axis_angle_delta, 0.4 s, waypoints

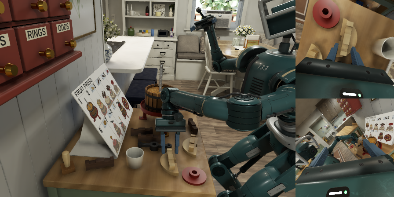R 325 -323 446, 30 95 -7, 86 -30 -41, 110. L 483 270 40, -4 40 -91, 99 10 0, 40. Base. Camera 520 965 550, 7 -92 -40, -100 -8 2

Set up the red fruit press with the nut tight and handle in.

right position: 0.0 0.0 0.0
left position: -0.1 0.3 -0.8; rotation: -0.30 -0.38 -0.88 0.1
base: 0.0 0.0 0.0
